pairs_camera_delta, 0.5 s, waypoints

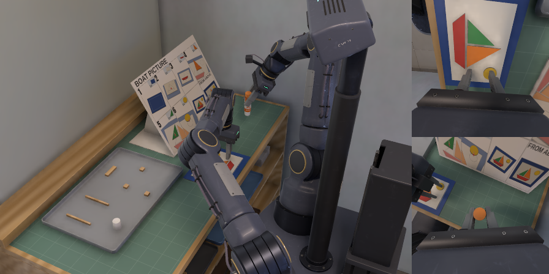R 151 -133 1726, -49 68 54, -2 -63 77, 23. L 55 58 1655, 1 80 59, -89 -26 37, 39. Base. Camera 1053, -1 -80 -60

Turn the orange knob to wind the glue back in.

R: position x=-67 y=+35 z=-70 rotation rx=-10.8 ry=-28.4 rz=-3.4 grip=-23 | L: position x=-23 y=-52 z=-68 rotation rx=+21.1 ry=-4.8 rz=-1.1 grip=+6 | base forward=+0 left=+0 turn_left=+0.0
